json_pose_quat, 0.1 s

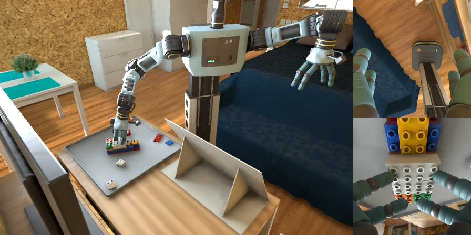R 223 -559 58, 3 -30 -95, 100 0 3, 47, tips 19 -30 114, 19 33 116, -19 14 107, -19 -14 107. L 507 218 392, 0 0 -100, 0 -100 0, 112, tips 19 66 131, 19 -66 131, -19 -66 131, -19 66 131. Base. Camera 1164 -471 733, -83 19 -52, 23 97 -2
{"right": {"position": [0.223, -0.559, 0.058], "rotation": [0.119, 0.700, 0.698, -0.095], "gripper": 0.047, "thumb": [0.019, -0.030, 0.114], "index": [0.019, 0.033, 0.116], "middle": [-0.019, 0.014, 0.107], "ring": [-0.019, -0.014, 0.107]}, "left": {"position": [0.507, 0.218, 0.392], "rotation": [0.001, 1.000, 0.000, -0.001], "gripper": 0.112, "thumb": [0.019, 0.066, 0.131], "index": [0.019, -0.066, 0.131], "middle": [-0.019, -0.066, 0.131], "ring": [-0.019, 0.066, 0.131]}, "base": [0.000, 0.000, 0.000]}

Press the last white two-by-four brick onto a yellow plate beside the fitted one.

{"right": {"position": [0.223, -0.559, 0.059], "rotation": [0.120, 0.700, 0.697, -0.100], "gripper": 0.054, "thumb": [0.019, -0.035, 0.118], "index": [0.019, 0.038, 0.121], "middle": [-0.019, 0.018, 0.108], "ring": [-0.019, -0.018, 0.108]}, "left": {"position": [0.509, 0.215, 0.393], "rotation": [0.000, 1.000, 0.000, -0.001]}}
